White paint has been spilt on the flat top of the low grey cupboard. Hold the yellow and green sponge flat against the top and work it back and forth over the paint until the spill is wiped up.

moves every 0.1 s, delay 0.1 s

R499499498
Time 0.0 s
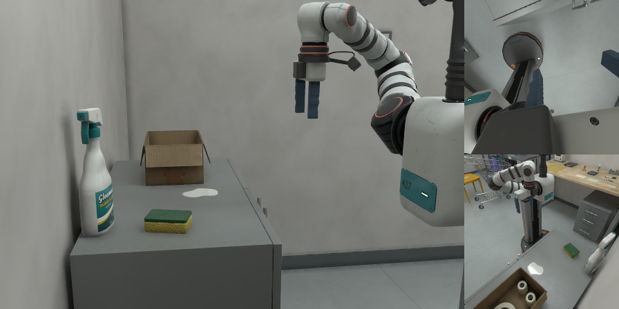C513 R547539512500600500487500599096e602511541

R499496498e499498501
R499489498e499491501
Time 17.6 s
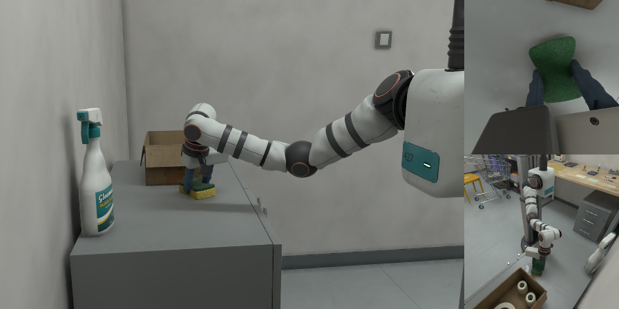C513 R471594551480594527580500560047e543563513

R477500483
R495501496
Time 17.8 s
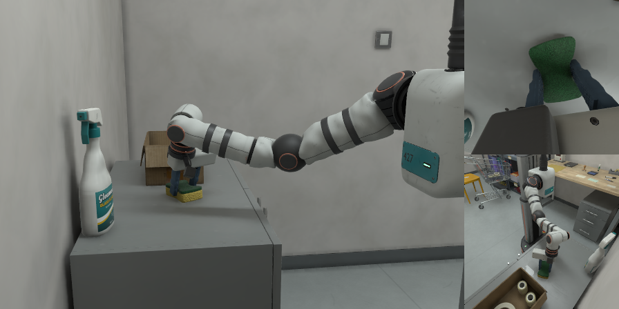C513 R462594545480594527580499561047e535557505

R512501508
R528501521
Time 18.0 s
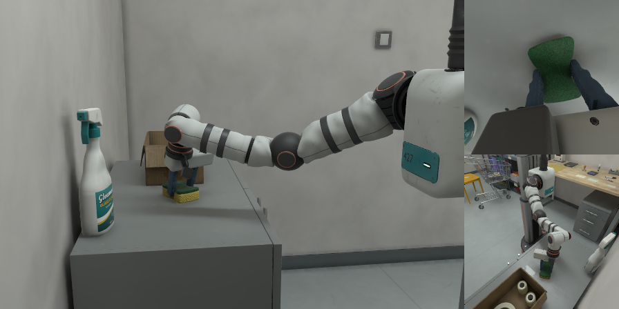C513 R462594545480594527580500561046e533556504

R540501530
R544501533
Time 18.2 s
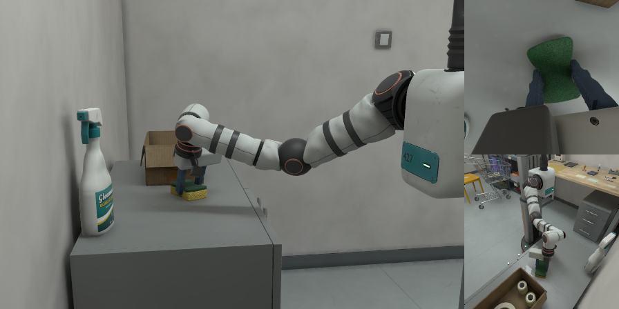C513 R469594550479594527580500561046e539560509

R543500532
R534500524
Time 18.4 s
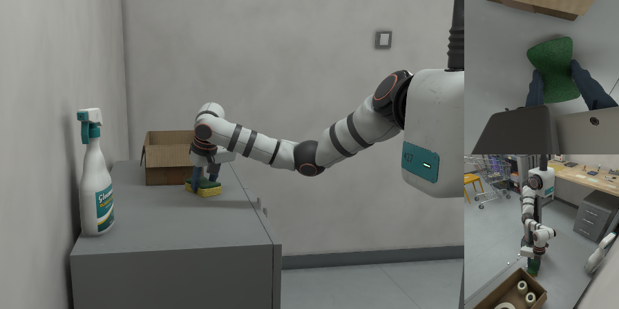C513 R478594558479594527580500561046e549564520

R521500514
R504500501
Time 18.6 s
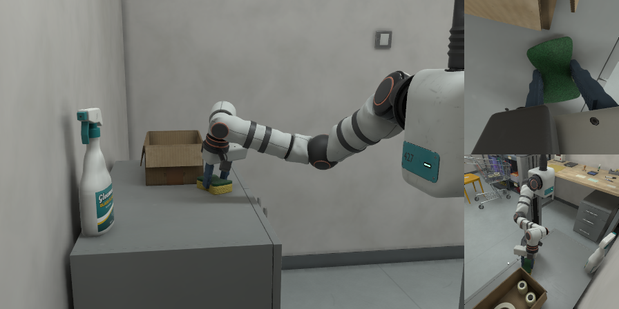C513 R485594563479594527580500561046e558562529

R489501489
R473502477
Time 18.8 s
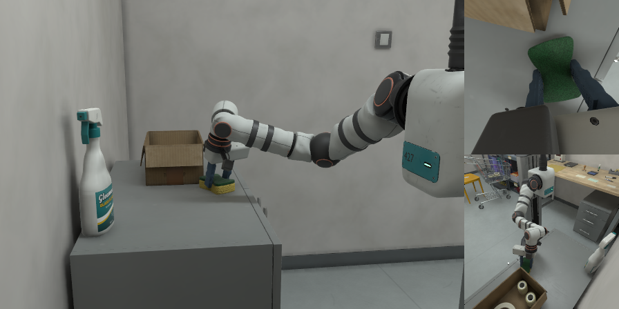C513 R485593562479594527580500561046e560561531

R462502467
R456501462
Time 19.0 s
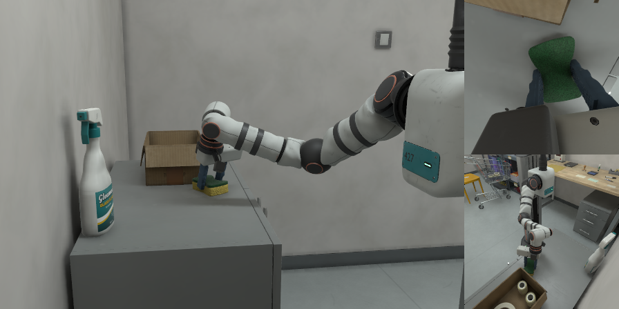C513 R478594557479594527580500560047e553563524

R458501463
R467501471
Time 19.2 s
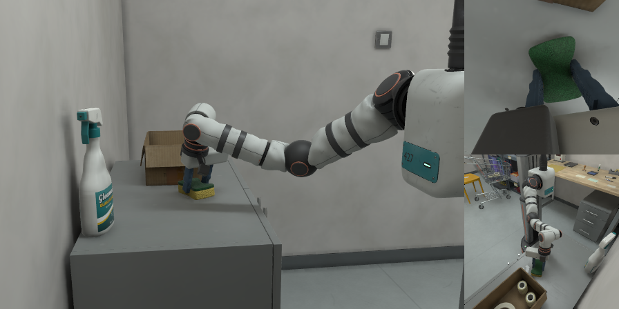C513 R469594549480594527580500561047e542562513

R478499479
R489490483500497501500
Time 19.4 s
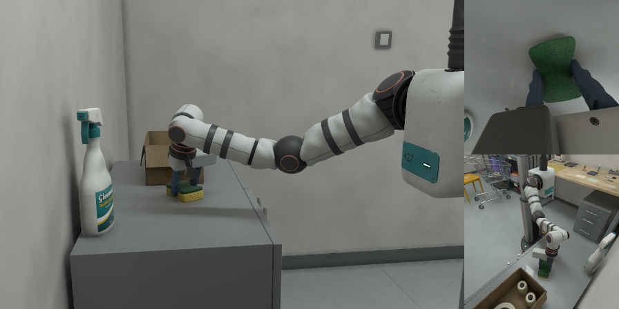C513 R462594544480594527580499561047e535558505

R496481481500494501500
R501480470500488501500
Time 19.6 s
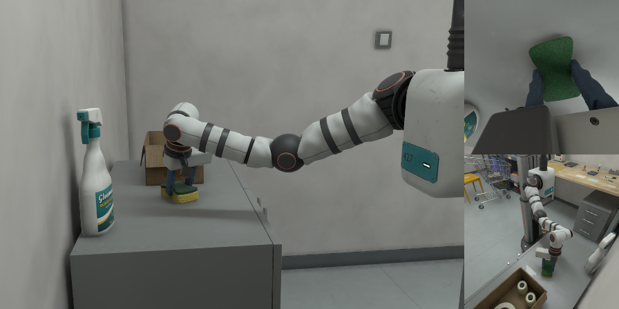C513 R461592541479594527579499562046e533557503

R504484458500483500500
R504490457500483500500
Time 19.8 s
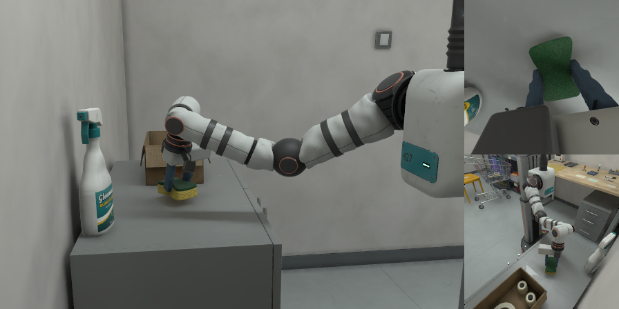C513 R461587533476594525571500571046e534559501

R503496463499486500500
R502499479499491500500
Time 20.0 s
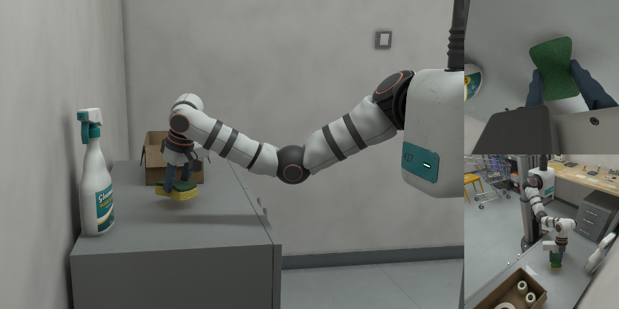C513 R462585524473594522562500579046e535562498

R501499493
hold
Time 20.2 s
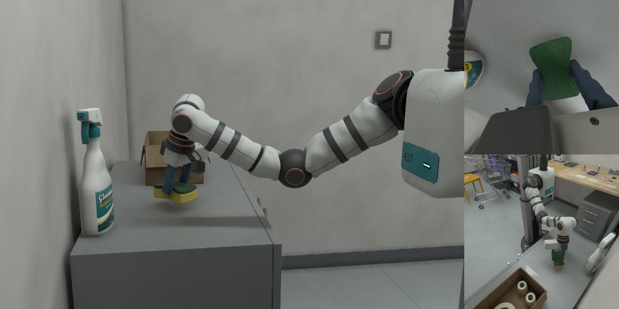C513 R462585521472594520557500582046e536564496

hold
R501499493500498500500
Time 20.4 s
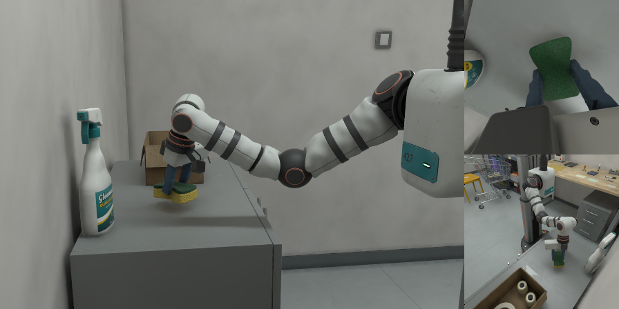C513 R462585521472594520557500582046e536564496

R501499487500496500500
R502500477500492500500
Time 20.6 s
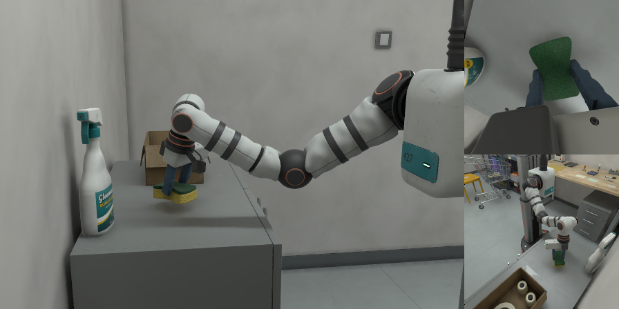C513 R462585519472594519555500583046e536564496

R503501467500487500500
R504501459500484500500
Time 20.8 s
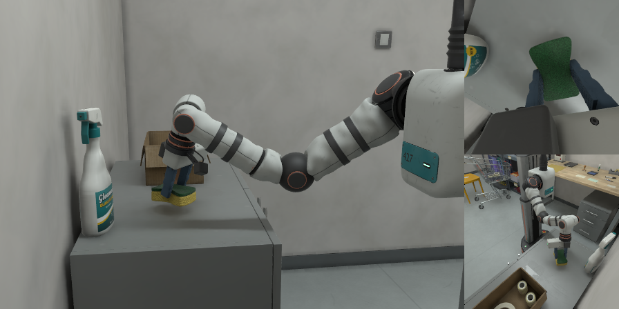C513 R462585513470594517549500587046e536565493

R504500454500483500500
R504501454500483500500
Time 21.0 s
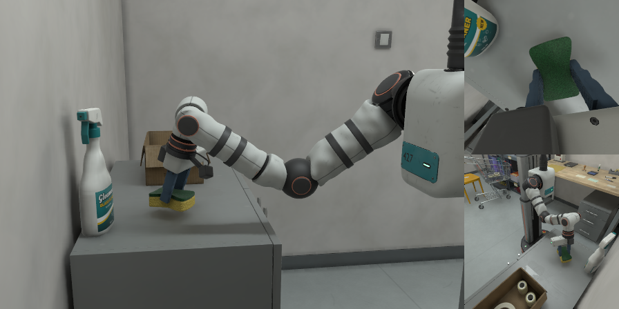C513 R463585504468594513537500593046e537567488

R504503456499483500500
R503508465499486500500
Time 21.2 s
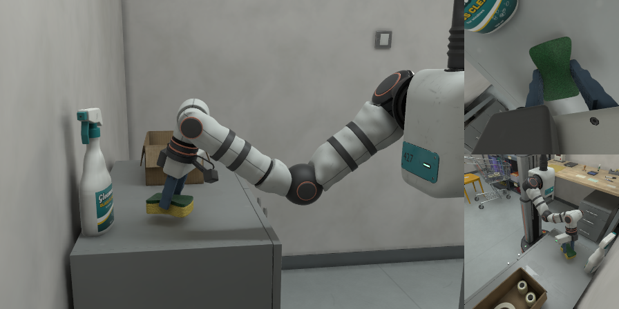C513 R463586493467594509525500597046e538569482

R503513476500491500500
R502514487500495500500
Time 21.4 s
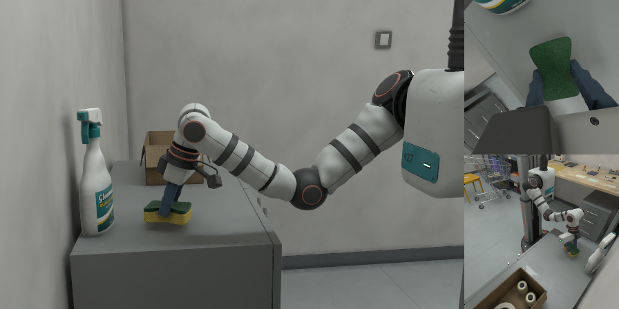C513 R464588487466594505515500599046e540570477

R501511495
hold
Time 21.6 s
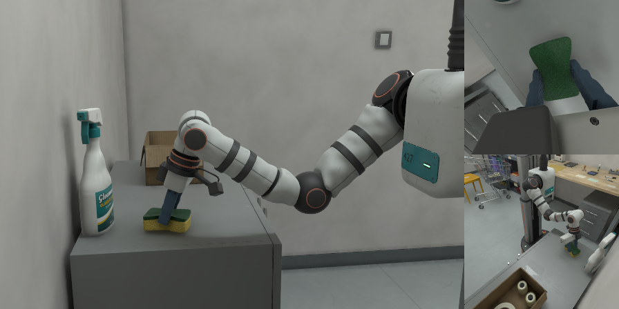C513 R464591484466594504512500599046e541571476

R501501499
hold
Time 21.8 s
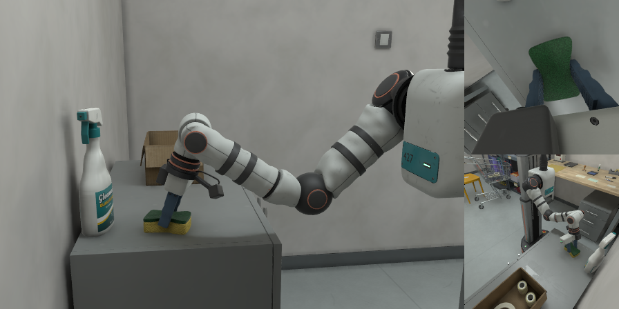C513 R464592484466594504512500599046e542572476

hold
R501500500500500500530
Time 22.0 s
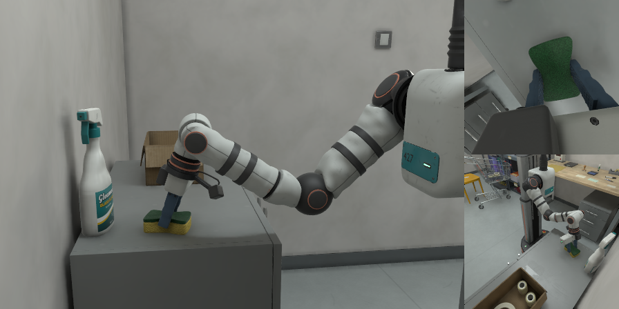C513 R464592484466594504513500599046e542572475

hold
hold
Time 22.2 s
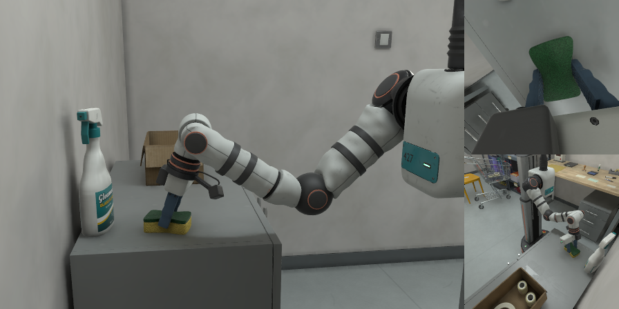C513 R464592484466594504512500599057e542572476

hold
R501498498500500500511
